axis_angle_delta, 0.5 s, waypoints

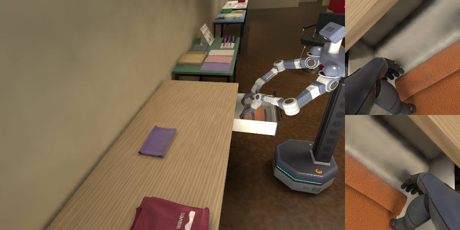R 555 -120 699, -17 0 -99, 99 0 -17, 73, tips 15 3 124, 21 91 125, 4 91 125, -12 91 122, -27 93 108. L 556 134 699, -17 0 -99, -99 0 17, 74, tips 15 -2 125, 21 -91 125, 4 -91 125, -13 -91 122, -27 -89 109. Base. Camera 618 1806 1801, 30 -79 -54, -95 -30 -9

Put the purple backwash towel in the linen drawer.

right position: 1.3 0.0 0.0; rotation: 0.03 -1.00 0.01 4.2; gripper: 7.3; thumb: 0.0 0.0 0.0; index: 0.0 0.0 0.0; middle: 0.0 0.0 0.0; ring: 0.0 0.0 0.0; little: 0.0 0.0 0.0
left position: 1.3 0.0 0.1; rotation: 0.08 -1.00 -0.01 4.6; gripper: 7.4; thumb: 0.0 0.0 0.0; index: 0.0 -0.1 0.0; middle: 0.0 0.0 0.0; ring: 0.1 0.0 0.0; little: -0.1 -0.3 -0.1
